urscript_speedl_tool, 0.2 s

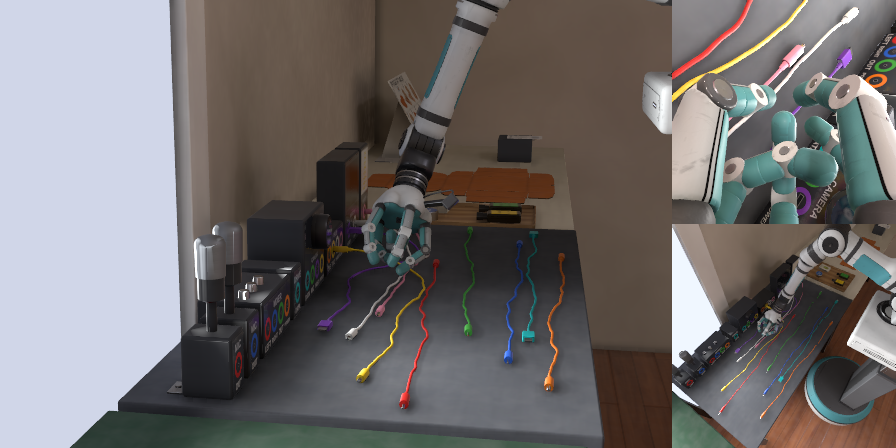R 88 453 1750, -27 72 -64, -96 -21 18, 23, tips 0 -24 146, 25 -8 147, 16 21 147, 5 -7 131, 20 7 93. Base. Camera 519, 0 21 98, 100 0 0

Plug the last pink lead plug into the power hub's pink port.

speedl(in_tool([0.064, 0.000, 0.074, 0.39, 0.14, -0.43]), a=5)
rq_move(218)
set_thumb([0.000, 0.000, 0.000])
set_index([0.000, 0.000, 0.000])
set_middle([0.000, 0.000, 0.000])
set_ring([0.000, 0.000, 0.000])
set_little([0.000, 0.000, 0.000])
set_base([0.000, 0.000, 0.00])
